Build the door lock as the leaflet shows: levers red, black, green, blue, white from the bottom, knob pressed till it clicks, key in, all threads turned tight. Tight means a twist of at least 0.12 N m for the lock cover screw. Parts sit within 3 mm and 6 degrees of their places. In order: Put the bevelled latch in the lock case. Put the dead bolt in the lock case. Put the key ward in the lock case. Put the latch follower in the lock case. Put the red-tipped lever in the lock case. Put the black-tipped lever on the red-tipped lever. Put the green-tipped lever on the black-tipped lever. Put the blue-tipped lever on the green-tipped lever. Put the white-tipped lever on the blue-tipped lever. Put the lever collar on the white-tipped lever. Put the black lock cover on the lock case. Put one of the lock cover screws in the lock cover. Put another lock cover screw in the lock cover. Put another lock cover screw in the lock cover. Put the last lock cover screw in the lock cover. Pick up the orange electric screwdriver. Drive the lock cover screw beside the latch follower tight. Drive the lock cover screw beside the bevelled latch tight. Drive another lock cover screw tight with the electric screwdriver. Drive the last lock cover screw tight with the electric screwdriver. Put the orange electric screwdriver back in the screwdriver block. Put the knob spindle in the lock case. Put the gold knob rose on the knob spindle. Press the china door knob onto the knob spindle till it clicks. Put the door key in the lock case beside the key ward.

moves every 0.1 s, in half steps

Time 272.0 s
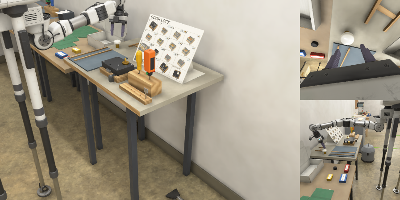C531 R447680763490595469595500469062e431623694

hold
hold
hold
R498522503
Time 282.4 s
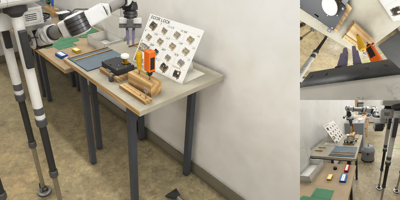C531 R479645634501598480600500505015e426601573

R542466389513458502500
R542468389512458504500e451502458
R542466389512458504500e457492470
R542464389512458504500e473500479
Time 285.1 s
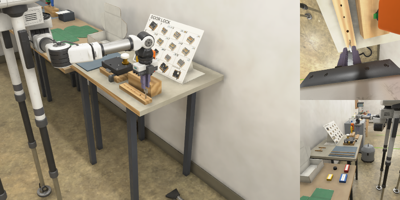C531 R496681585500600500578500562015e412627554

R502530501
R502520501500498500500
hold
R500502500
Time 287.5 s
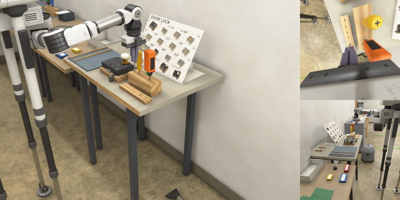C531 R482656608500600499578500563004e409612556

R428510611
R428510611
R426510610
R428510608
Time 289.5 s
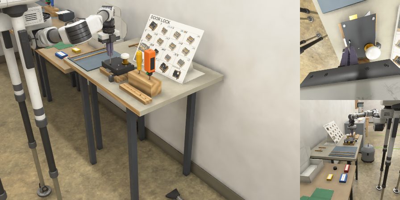C531 R448670660500600500578500563004e428608572

R503504500
R501508498
R500510500
R500512500
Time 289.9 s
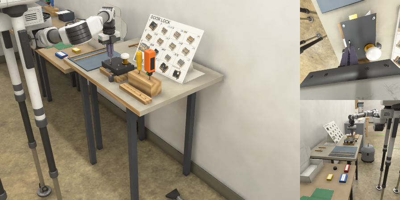C531 R448672660500600500578500563004e428609572

R500508500
hold
hold
R500506500
R500514500
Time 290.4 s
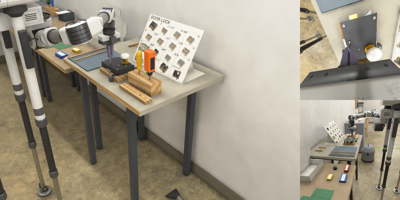C531 R448673660500600500578500563004e428609572

R500518500
R500516500
hold
hold
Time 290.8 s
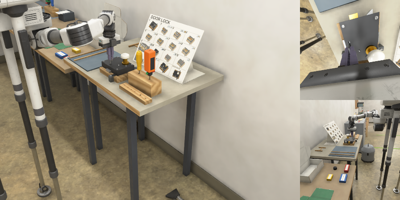C531 R448676660500600500578500563004e429610572

hold
R500508500
R500514500
R501512498503500502500
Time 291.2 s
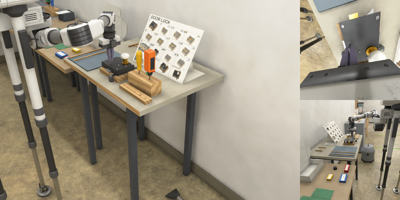C531 R448678660500600500578500563004e429611572

R502504497506500505500
R504502495506500505500
R504502495505500504500
R504502495503502502500
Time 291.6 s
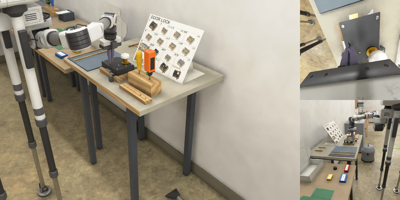C531 R449678660496600505578500563004e428614569

hold
hold
hold
R502502497497500498510
R502502497497500498508
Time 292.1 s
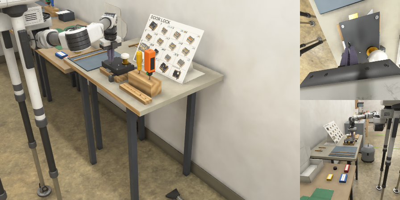C531 R449678659496600506578500562004e427615569

hold
hold
hold
hold
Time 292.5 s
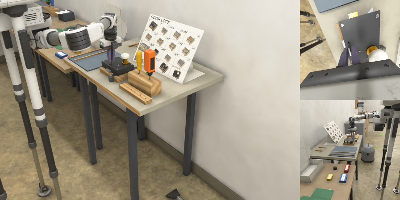C531 R449678659497600505578500562012e427614569

hold
hold
R500484500
R500468500500500500533
R500452500
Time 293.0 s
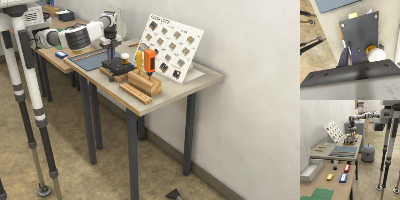C531 R449675659497600505578500562012e427613569

R497444498499500502540
R484436488499500502540
R471438478500500500540e465470481
R471456478500500500540e466478479
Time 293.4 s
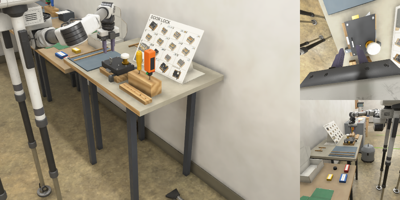C531 R446663657497600505578500562044e423607567

R478478483500500500531e477490485
R490492493
R497498498
hold
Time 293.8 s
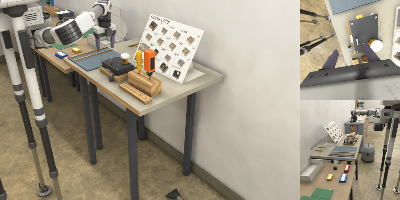C531 R443659655497600505578500562075e420606565

hold
hold
hold
hold
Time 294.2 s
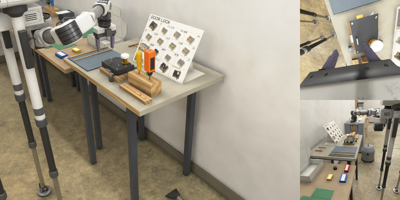C531 R443660655497600505578500562075e420606565

hold
hold
hold
hold
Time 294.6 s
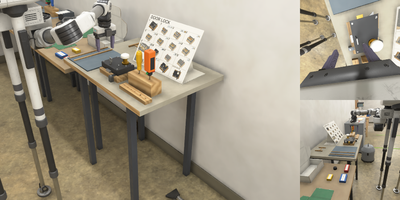C531 R443660655497600505578500562075e420606565

done
